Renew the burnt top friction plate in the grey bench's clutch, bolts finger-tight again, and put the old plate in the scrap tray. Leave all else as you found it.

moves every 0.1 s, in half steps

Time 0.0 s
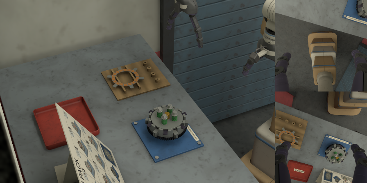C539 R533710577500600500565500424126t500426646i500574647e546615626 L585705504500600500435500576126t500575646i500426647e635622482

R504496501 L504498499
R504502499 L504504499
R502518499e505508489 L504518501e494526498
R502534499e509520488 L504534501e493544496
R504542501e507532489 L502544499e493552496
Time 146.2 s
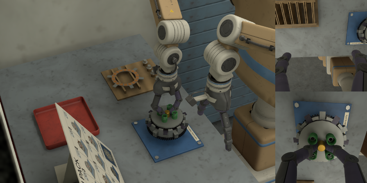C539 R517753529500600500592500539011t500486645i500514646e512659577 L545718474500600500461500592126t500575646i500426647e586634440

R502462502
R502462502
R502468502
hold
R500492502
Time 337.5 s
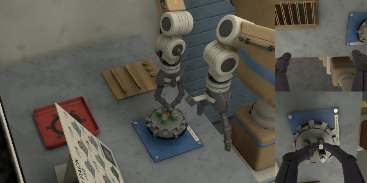C539 R519750535500600500599500516006t500488645i500511647e513650581 L545718473500600500461500592126t500575646i500426647e585634440

R500498500500560500500
R500498500500538502500t500524487
hold
hold
R500498502498522502500
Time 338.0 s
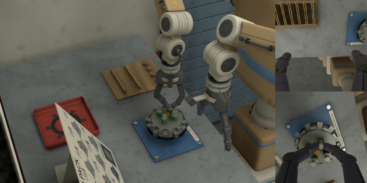C539 R519750535501600501600499492006t500488645i500511647e512652581 L545718473500600500461500592126t500575646i500426647e585634440

R500498502498544502500
R500498502500552502500
R500498502500548502500e500504498
R502498502500530502500
hold
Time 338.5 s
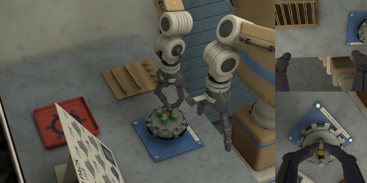C539 R519750535500600500590500457006t500488645i500511647e511654582 L545718473500600500461500592126t500575646i500426647e585634440

hold
R502498502500516500500
R502498502500532502500
R502498502500536502500
R502498502500532500500
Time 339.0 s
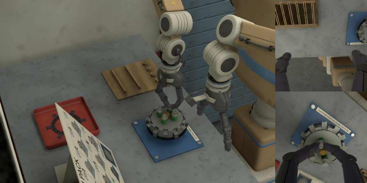C539 R519750535501600500579499439006t500488645i500511647e511655582 L545718473500600500461500592126t500575646i500426647e586634440

R502498502500522500500
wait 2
R502496502t500519491i500472484
Rt500507498i500490496
Rt500499500i500501500
R502492502t500497500i500503500
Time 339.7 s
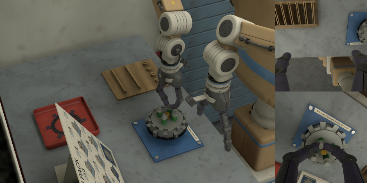C539 R519750535501600500575499434007t500487646i500512647e511655583 L545718473500600500461500592126t500575646i500426647e586634440

R502476502t500495500i500505500
R502454504t500501499i500499499
R503432516t500494500i500507500
R505414530t500483500i500518500
R508414550e513442553
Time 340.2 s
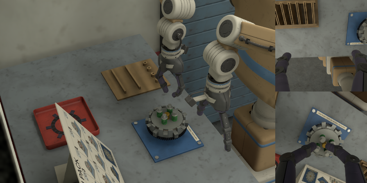C539 R520736538500600499575500434024t500479646i500520647e512646589 L545718473500600500461500592126t500575646i500426647e586634440

R511426560
R509442554
R506460538e512472535
R505480520e511480515
R504494506502500500500e504494500
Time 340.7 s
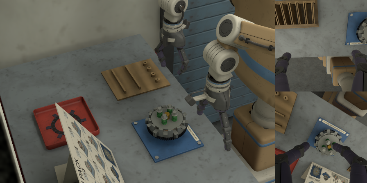C539 R521723549500600499575500434049t500467646i500533647e515636602 L545718474500600500461500592126t500575646i500426647e585634440

R502498502
hold
hold
hold
hold
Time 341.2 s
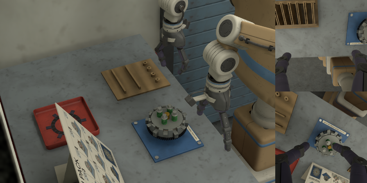C539 R521723550500600500575500434049t500467646i500533647e515636601 L545718473500600500461500592126t500575646i500426647e585634440

hold
hold
hold
hold
hold
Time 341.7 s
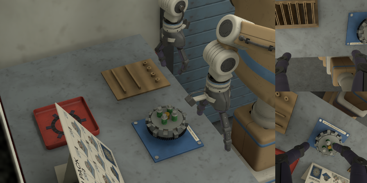C539 R521723550500600500575500434049t500467646i500533647e515636601 L545718473500600500461500592126t500575646i500426647e585634440

done
